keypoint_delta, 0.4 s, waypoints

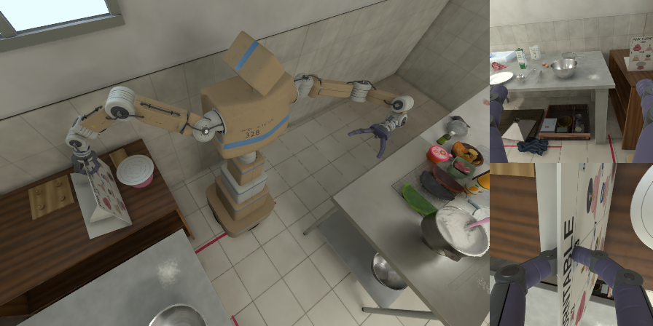R -658 955 499, -24 96 -15, 80 28 53, 0, tips 0 -8 145, 0 7 145. L 578 736 569, -79 7 -61, -61 5 79, 126, tips 0 75 146, 0 -74 147. Base. Camera 1235, 6 85 52, 100 -7 0

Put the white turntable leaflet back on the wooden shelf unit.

R475513484474485479493499492t500489500i500511501 L499500500501500500501499500 B500499500
